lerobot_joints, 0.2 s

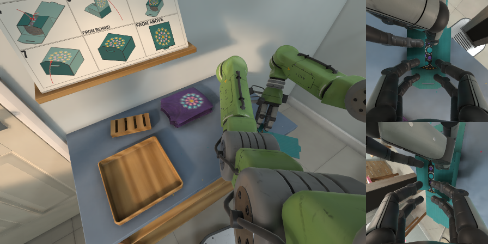R joints 5 10 49 22 83 -149 98, 452 -143 868, -48 39 -79, 62 -49 -62, 15, tips 18 -15 146, 18 16 146, -18 15 147, -18 -15 146. L joints -24 26 12 56 62 -122 30, 494 -81 849, -22 -27 -94, -78 63 0, 30, tips 19 23 146, 18 -22 147, -18 -23 147, -18 23 146. Torso joints 779. Base. Camera 159 273 1399, 60 -19 -77, -32 -95 -2
{"right_j1.pos": 4.9, "right_j2.pos": 10.4, "right_j3.pos": 49.3, "right_j4.pos": 22.3, "right_j5.pos": 83.0, "right_j6.pos": -149.0, "right_j7.pos": 97.8, "right_grip.pos": 12, "right_thumb_x.pos": 18.4, "right_thumb_y.pos": -15.5, "right_thumb_z.pos": 146.3, "right_index_x.pos": 18.4, "right_index_y.pos": 15.6, "right_index_z.pos": 146.4, "right_middle_x.pos": -18.4, "right_middle_y.pos": 15.5, "right_middle_z.pos": 146.8, "right_ring_x.pos": -18.4, "right_ring_y.pos": -15.5, "right_ring_z.pos": 146.4, "left_j1.pos": -24.3, "left_j2.pos": 25.6, "left_j3.pos": 12.1, "left_j4.pos": 56.1, "left_j5.pos": 61.8, "left_j6.pos": -122.0, "left_j7.pos": 29.6, "left_grip.pos": 23, "left_thumb_x.pos": 18.7, "left_thumb_y.pos": 23.1, "left_thumb_z.pos": 146.1, "left_index_x.pos": 18.4, "left_index_y.pos": -22.4, "left_index_z.pos": 146.6, "left_middle_x.pos": -18.4, "left_middle_y.pos": -22.6, "left_middle_z.pos": 147.0, "left_ring_x.pos": -18.4, "left_ring_y.pos": 22.7, "left_ring_z.pos": 146.5, "t1.pos": 778.7, "forward.pos": 0.0, "left.pos": 0.0, "turn_left.pos": 0.0}

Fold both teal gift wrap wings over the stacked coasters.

{"right_j1.pos": 6.7, "right_j2.pos": 6.9, "right_j3.pos": 55.2, "right_j4.pos": 21.9, "right_j5.pos": 84.2, "right_j6.pos": -151.7, "right_j7.pos": 98.5, "right_grip.pos": 12, "right_thumb_x.pos": 18.4, "right_thumb_y.pos": -15.5, "right_thumb_z.pos": 146.2, "right_index_x.pos": 18.4, "right_index_y.pos": 15.1, "right_index_z.pos": 146.3, "right_middle_x.pos": -18.4, "right_middle_y.pos": 15.7, "right_middle_z.pos": 146.9, "right_ring_x.pos": -18.4, "right_ring_y.pos": -15.6, "right_ring_z.pos": 146.3, "left_j1.pos": -24.3, "left_j2.pos": 25.3, "left_j3.pos": 12.1, "left_j4.pos": 56.4, "left_j5.pos": 61.6, "left_j6.pos": -121.8, "left_j7.pos": 29.6, "left_grip.pos": 23, "left_thumb_x.pos": 18.6, "left_thumb_y.pos": 23.1, "left_thumb_z.pos": 146.1, "left_index_x.pos": 18.4, "left_index_y.pos": -23.1, "left_index_z.pos": 146.7, "left_middle_x.pos": -18.4, "left_middle_y.pos": -22.5, "left_middle_z.pos": 147.0, "left_ring_x.pos": -18.4, "left_ring_y.pos": 22.7, "left_ring_z.pos": 146.4, "t1.pos": 778.6, "forward.pos": 0.0, "left.pos": -0.2, "turn_left.pos": 0.0}
